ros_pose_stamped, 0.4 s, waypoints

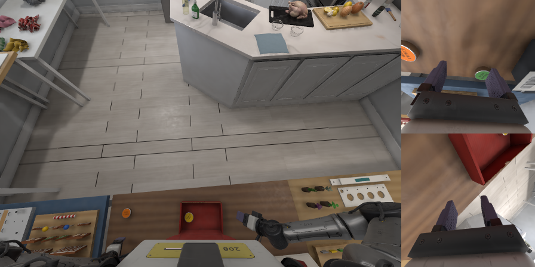R 66 -218 161, 17 47 -87, 30 81 50, 49. L -99 426 80, 0 17 -98, -100 1 0, 81. Base. Head 0 69. Camera 216 0 955, 36 0 -93, 0 -100 0
right_pose: {position: {x: 0.0664, y: -0.2184, z: 0.1607}, orientation: {x: 0.169, y: 0.951, z: 0.255, w: 0.046}}
right_gripper: {position: 0.0495}
left_pose: {position: {x: -0.0988, y: 0.4265, z: 0.0801}, orientation: {x: -0.703, y: 0.706, z: 0.061, w: 0.062}}
left_gripper: {position: 0.0807}
base: {forward: 0.0000, left: 0.0000, turn_left: 0.000}
head: {pan: 0.002, tilt: 1.199}

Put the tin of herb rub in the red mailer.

right_pose: {position: {x: 0.0663, y: -0.2185, z: 0.1608}, orientation: {x: 0.169, y: 0.951, z: 0.255, w: 0.047}}
left_pose: {position: {x: -0.1562, y: 0.4926, z: 0.0641}, orientation: {x: -0.703, y: 0.706, z: 0.062, w: 0.062}}
base: {forward: 0.0000, left: -0.0001, turn_left: 0.000}
